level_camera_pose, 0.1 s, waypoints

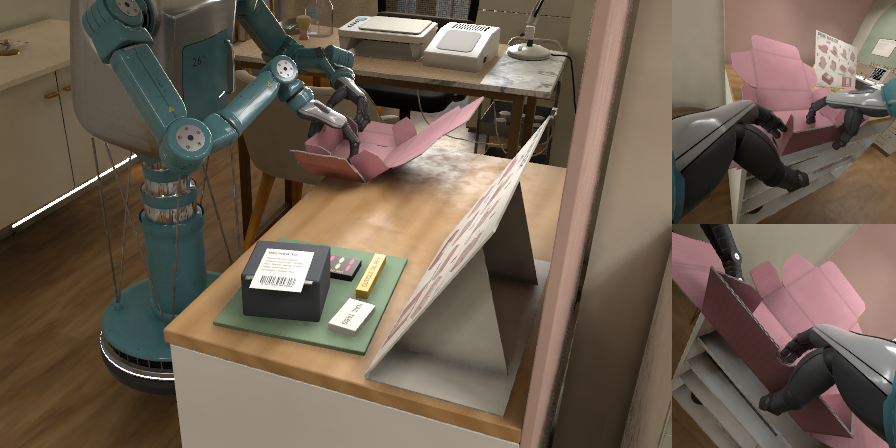R -1 653 1561, 8 100 -6, 98 -9 -19, 69, tips 15 5 124, 21 89 125, 4 88 124. L 13 624 1702, -42 57 -71, -87 -2 50, 71, tips 15 -4 124, 21 -91 126, 4 -89 125. Base. Camera 1486, 0 47 88, 100 -1 0
R500663640508600494598491481069t500500500i500500500m500500500 L503656675458557429413498550071t500500500i500500500m500500500 B500500500

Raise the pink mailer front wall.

R499667640505600494598494480069t500499500i500499500m500499500 L505657682457550425413500549070i500501499m500498500
